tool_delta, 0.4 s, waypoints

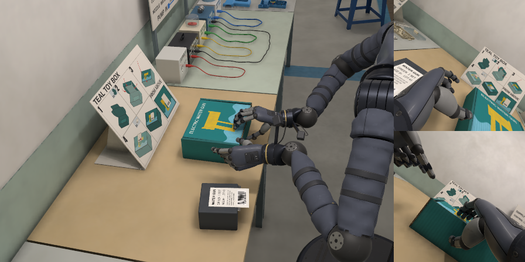R 108 894 1199, -77 64 4, -64 -77 4, 53, tips 15 11 124, 21 80 125, 4 79 125, -13 83 121, -28 85 109. L 42 828 1043, -47 33 82, 87 3 49, 53, tips 15 1 125, 15 -90 126, 6 -43 74, -10 -40 67, -22 -39 60. Base. Camera 966, -4 59 80, 100 6 0

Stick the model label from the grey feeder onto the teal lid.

R480547462501508493502t500500500i500502500m500503500r500500500l500499500 L484499470512486521477t500484500i500518500m500500501r500500500l500500500 B500500500
